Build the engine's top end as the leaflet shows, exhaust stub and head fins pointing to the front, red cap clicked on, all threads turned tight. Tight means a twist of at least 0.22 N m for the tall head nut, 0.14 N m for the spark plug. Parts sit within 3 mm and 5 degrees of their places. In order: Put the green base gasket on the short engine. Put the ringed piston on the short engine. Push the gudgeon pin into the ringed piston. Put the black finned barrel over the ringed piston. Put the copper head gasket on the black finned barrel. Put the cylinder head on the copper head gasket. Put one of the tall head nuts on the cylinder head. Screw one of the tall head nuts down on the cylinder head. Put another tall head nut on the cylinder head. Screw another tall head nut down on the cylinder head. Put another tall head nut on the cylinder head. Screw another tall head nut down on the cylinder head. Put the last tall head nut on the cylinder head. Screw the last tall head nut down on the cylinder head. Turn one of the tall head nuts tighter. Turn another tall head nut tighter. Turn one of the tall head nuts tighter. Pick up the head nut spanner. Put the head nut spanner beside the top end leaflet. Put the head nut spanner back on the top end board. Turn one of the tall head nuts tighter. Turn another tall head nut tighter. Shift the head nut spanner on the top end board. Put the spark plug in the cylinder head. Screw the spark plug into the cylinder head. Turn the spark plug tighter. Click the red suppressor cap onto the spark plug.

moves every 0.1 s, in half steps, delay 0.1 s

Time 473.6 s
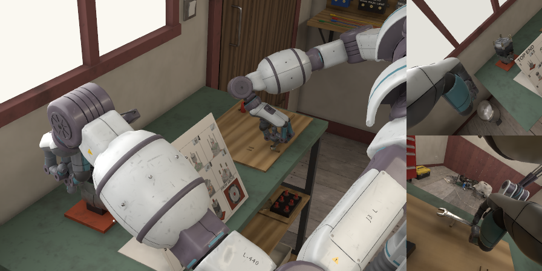C532 R575751661518598501583485447000t525544633i529570637m509556578e641666686 L437661463500600500567500426000t529445600i526439654m508445593e537657387

R499510501
R497512500
R497512500
R500512500
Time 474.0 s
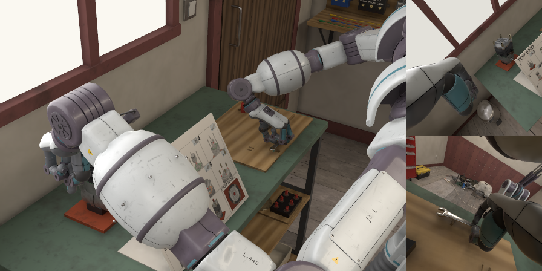C532 R575753661518598501583485447000t525544633i529570637m509556578e640667686 L437661463500600500567500426000t529445600i526439654m508445593e537657387

R500510500
R500508500
R499508501
R499508501
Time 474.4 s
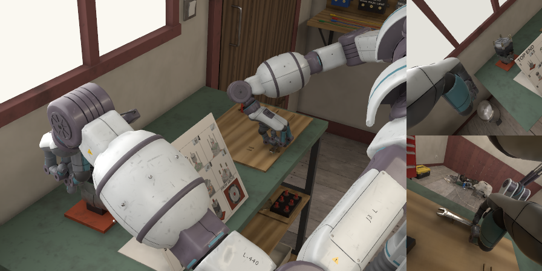C532 R575755661518598501583485447000t525544633i529570637m509556578e640668686 L437661463500600500567500426000t529445600i526439654m508445593e537657387

R500506500
hold
R500500500
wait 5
Rt501506498i501492495
Rt500501500i500498499
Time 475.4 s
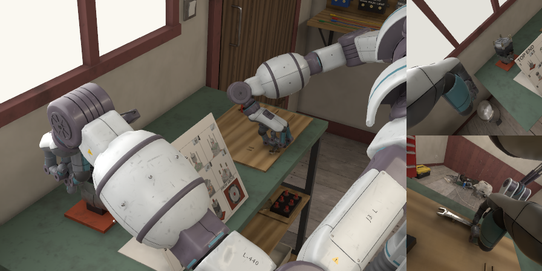C532 R575756661518598501583485447000t525544633i529570636m509556578e640669685 L437661463500600500567500426000t529445600i526439654m508445593e537657387

Rt500499500i500501500
hold
Rt500498500i500502500
hold
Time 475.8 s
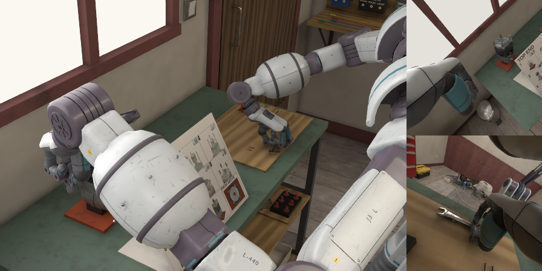C532 R574756661518598501583485447000t525544633i529570637m509556578e640668685 L437661463500600500567500426000t529445600i526439654m508445593e537657387

Rt500496500i500504500
Rt500493500i499508499m500499505
Rt499495500i498507499m500498509
Rt499498500i498504499m500498509
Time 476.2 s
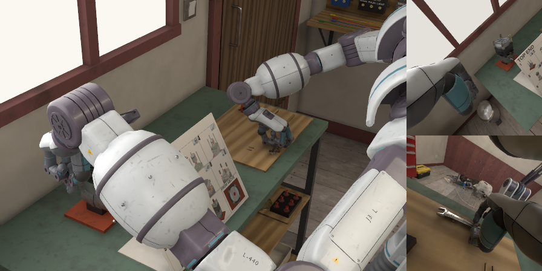C532 R574756661518598501583485447005t525540633i528575636m509556579e640669685 L437661463500600500567500426000t529445600i526439654m508445593e537657387

Rm500499509
hold
Rm500500504
hold
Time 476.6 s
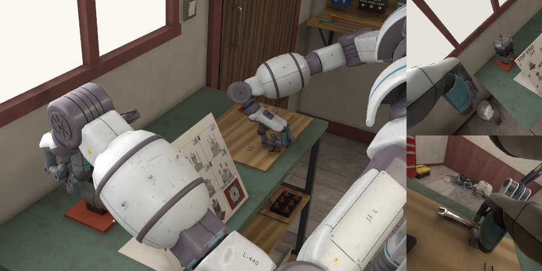C532 R574756661518598501583485447008t524538633i526579635m509554591e640669685 L437661463500600500567500426000t529445600i526439654m508445593e537657387

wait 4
R500498500
R500490500
R500480500
R500466500
